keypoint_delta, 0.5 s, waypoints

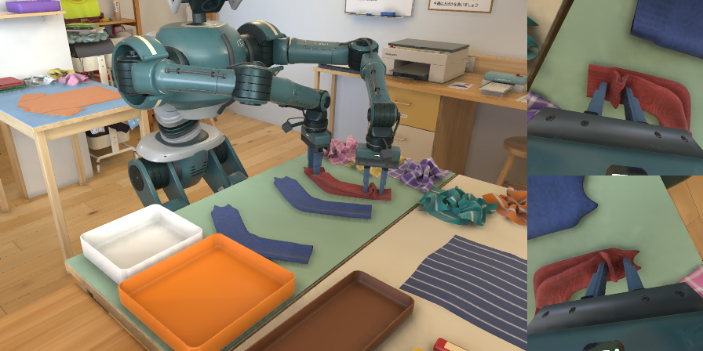R 147 549 1225, 0 100 1, -30 -1 95, 30. L 295 549 1082, -1 100 0, -97 -1 26, 31. Base. Camera 565, 0 42 91, 100 1 0

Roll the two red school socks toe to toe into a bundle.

R498501508504500484495500514 L508501498484500505516500496 B500500500
